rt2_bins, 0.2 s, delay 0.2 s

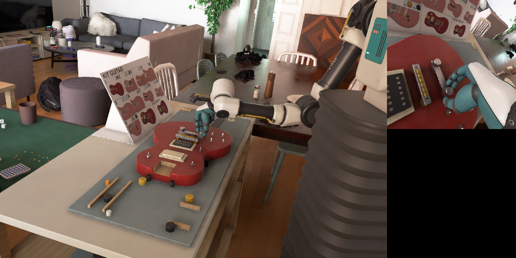R 470 -326 80, -1 0 -100, 33 -94 0, 27, tips 14 26 124, 24 68 125, 6 68 126, -10 41 60, -22 41 54. Base. Camera 607 865 604, -8 -91 -40, -100 5 9

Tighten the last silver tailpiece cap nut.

0 128 127 128 127 128 209 185 128 128 128 128 128 128 128 128 128 128 128 129 129 127 130 128 128 128
